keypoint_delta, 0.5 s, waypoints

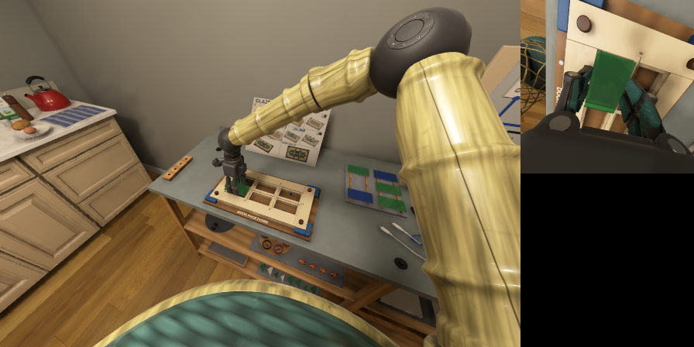R -103 557 520, 0 100 0, 38 0 93, 57. Base. Camera 618, 0 68 73, 100 0 0

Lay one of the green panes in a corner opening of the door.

R500506500504500510496500490 B500500501
